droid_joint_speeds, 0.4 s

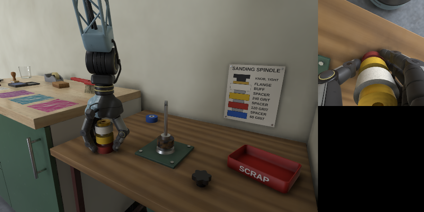R joints 3 49 21 112 -35 25 -78, 634 149 26, -2 2 -100, -52 85 3, 55, tips 0 -35 175, 30 28 177, 0 43 179, -30 27 177. Torso joints 531. Base. Camera 343 -402 335, 67 68 -28, 71 -70 0

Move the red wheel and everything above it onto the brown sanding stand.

[0.08, -0.13, 0.10, 0.03, 0.06, 0.12, -0.05, 0.46, 0.000, -0.034, 0.000, 0.000, 0.043, 0.000, 0.000, 0.028, -0.002, 0.000, 0.045, 0.003, 0.000, 0.000, 0.000, 0.000]
